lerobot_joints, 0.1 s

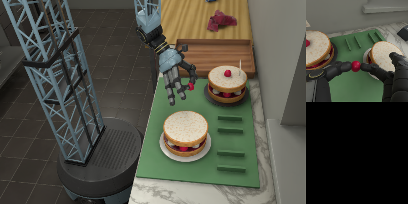R joints 34 75 18 126 11 -67 62, 619 -173 160, 65 -31 -69, -33 -94 11, 21, tips 0 -26 158, 30 100 174, 0 18 160, -30 106 171. Torso joints 907. Camera 791 -1130 955, -25 70 -67, 96 26 -8
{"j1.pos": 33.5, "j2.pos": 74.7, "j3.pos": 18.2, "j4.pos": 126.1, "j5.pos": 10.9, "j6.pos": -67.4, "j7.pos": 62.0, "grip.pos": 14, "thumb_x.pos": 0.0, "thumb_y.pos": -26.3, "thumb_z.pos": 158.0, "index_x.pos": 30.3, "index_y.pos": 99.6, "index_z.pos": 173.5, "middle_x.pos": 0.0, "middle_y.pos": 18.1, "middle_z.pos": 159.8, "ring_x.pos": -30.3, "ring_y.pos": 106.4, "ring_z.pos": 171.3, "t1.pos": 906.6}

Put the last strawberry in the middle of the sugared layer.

{"j1.pos": 37.0, "j2.pos": 73.5, "j3.pos": 16.6, "j4.pos": 124.0, "j5.pos": 9.0, "j6.pos": -63.7, "j7.pos": 62.6, "grip.pos": 4, "thumb_x.pos": 0.0, "thumb_y.pos": -23.3, "thumb_z.pos": 156.9, "index_x.pos": 30.3, "index_y.pos": 99.5, "index_z.pos": 173.5, "middle_x.pos": 0.0, "middle_y.pos": 13.9, "middle_z.pos": 157.9, "ring_x.pos": -30.3, "ring_y.pos": 111.1, "ring_z.pos": 167.9, "t1.pos": 906.6}
